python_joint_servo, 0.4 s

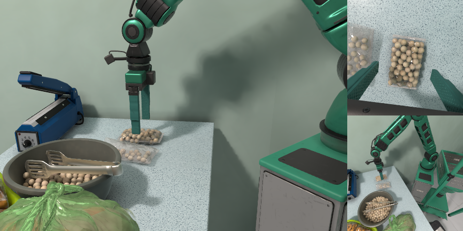R joints -36 34 -1 105 -1 41 -8, 737 281 60, 0 0 -100, 69 -73 0, 110. Camera -93 787 439, 75 -57 -35, -61 -79 -1
arm.servo_j([-0.636, 0.585, -0.024, 1.828, -0.009, 0.716, -0.137])
arm.gripper.move(0.110)

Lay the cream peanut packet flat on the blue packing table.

arm.servo_j([-0.635, 0.651, -0.024, 1.829, -0.011, 0.653, -0.154])
